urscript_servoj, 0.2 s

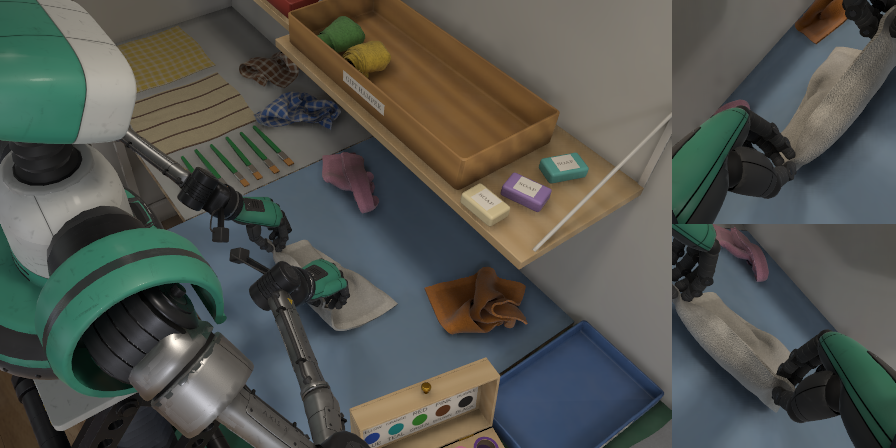R joints 34 51 -76 130 4 -68 67, 347 -65 100, 9 3 -100, 95 29 9, 0, tips 15 42 123, 21 56 125, 4 55 125, -13 52 121, -28 54 109. L joints 32 60 -77 128 3 -55 69, 351 116 70, 8 -4 -100, -95 30 -9, 1, tips 16 -43 123, 21 -59 125, 4 -58 125, -12 -53 122, -28 -55 109. Torso joints 349. Base. Camera -26 -653 1092, 38 55 -75, 83 -56 1
servoj([0.5923, 0.8826, -1.3239, 2.2712, 0.0714, -1.1789, 1.1751]) # right
rq_move(255) # right
set_thumb([0.015, 0.042, 0.123]) # right
set_index([0.021, 0.056, 0.125]) # right
set_middle([0.004, 0.055, 0.125]) # right
set_ring([-0.013, 0.052, 0.121]) # right
set_little([-0.028, 0.054, 0.109]) # right
servoj([0.5630, 1.0399, -1.3369, 2.2283, 0.0581, -0.9685, 1.1992]) # left
rq_move(253) # left
set_thumb([0.016, -0.043, 0.123]) # left
set_index([0.021, -0.059, 0.125]) # left
set_middle([0.004, -0.058, 0.125]) # left
set_ring([-0.012, -0.053, 0.122]) # left
set_little([-0.028, -0.055, 0.109]) # left
set_torso([0.349])
set_base([0.000, 0.000, 0.0000])

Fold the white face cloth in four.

servoj([0.6150, 0.8915, -1.3182, 2.2925, 0.0905, -1.1948, 1.1700]) # right
set_thumb([0.017, 0.054, 0.118]) # right
set_index([0.020, 0.048, 0.122]) # right
set_middle([0.004, 0.053, 0.123]) # right
set_little([-0.028, 0.053, 0.109]) # right
servoj([0.5749, 1.0526, -1.3285, 2.2503, 0.0746, -0.9800, 1.1912]) # left
rq_move(255) # left
set_thumb([0.017, -0.053, 0.118]) # left
set_index([0.020, -0.049, 0.122]) # left
set_middle([0.004, -0.054, 0.123]) # left
set_little([-0.027, -0.056, 0.109]) # left
